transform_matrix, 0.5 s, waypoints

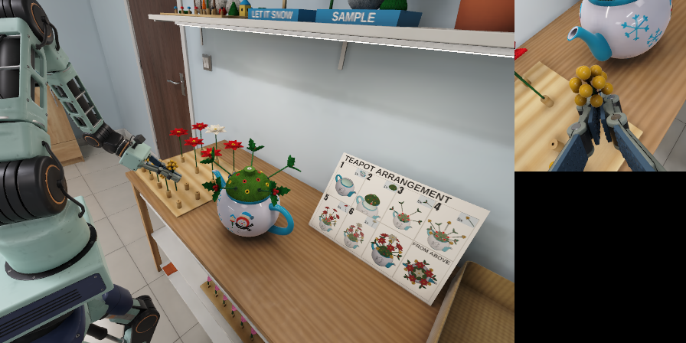R 377 256 157, 66 -46 -59, -58 -82 -1, 2. Base. Camera 136 -513 666, 54 65 -53, 78 -62 4
matrix: 0.483 -0.577 0.659 0.377 -0.346 -0.817 -0.462 0.256 0.804 -0.005 -0.594 0.157; gripper: 0.002
base: 0.000 0.000 0.000

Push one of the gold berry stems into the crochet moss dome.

matrix: 0.685 -0.568 0.456 0.426 -0.482 -0.823 -0.302 0.186 0.546 -0.013 -0.837 0.294; gripper: 0.000
